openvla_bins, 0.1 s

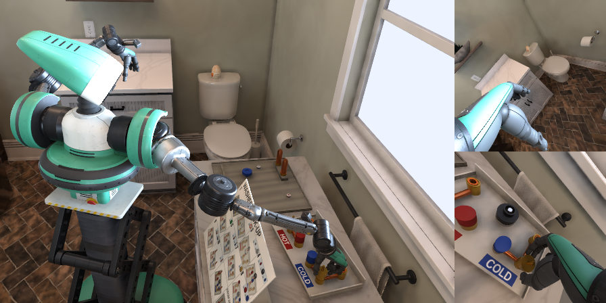R 321 400 1243, -24 85 47, 90 2 43, 38, tips 15 20 125, 24 73 126, 6 73 126, -10 40 65, -21 39 58. L -423 -340 1623, -4 83 56, -22 54 -81, 96, tips 15 12 123, 21 -106 124, 4 -106 125, -13 -107 122, -28 -104 102. Base. Camera 1884, 4 -83 -56

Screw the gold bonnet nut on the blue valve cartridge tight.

128 127 128 129 124 125 72 128 128 128 128 128 128 128 127 128 128 128 128 128 128 128 128 128 128 128 128 128 255 128 128 128 128 128 128 128 128 128 128 128 128 128 128 128 128 128 128
